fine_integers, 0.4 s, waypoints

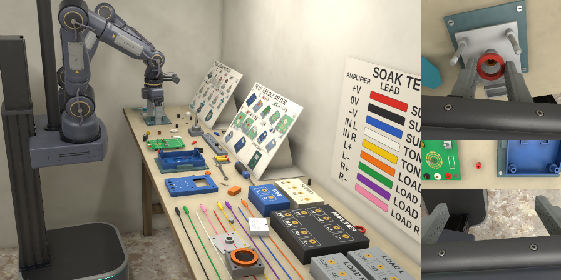R 321 -300 168, 0 0 -100, 0 -100 0, 110. L 460 169 84, -1 0 -100, -36 -93 0, 34. Base. Camera -88 -1841 646, 36 87 -34, 93 -38 3
32115,-29994,16838,-31408,15,31,11000,45992,16923,8383,-30882,5722,144,3433,0,0,0

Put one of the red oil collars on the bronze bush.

32129,-30014,16810,-31410,16,14,11000,46178,16848,8183,-30898,5801,-23,0,-1,-1,0
